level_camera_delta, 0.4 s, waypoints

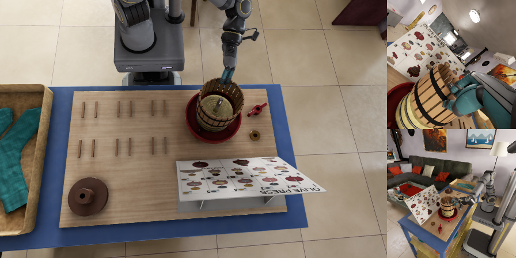R 162 658 386, -8 92 -38, -17 -39 -91, 1, tips 12 32 103, 18 45 105, 2 46 105. Base. Camera 1692, 8 95 31, 100 -9 0

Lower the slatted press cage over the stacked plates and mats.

R500504500500500500499t504533481i498476486m503485491 B500500500
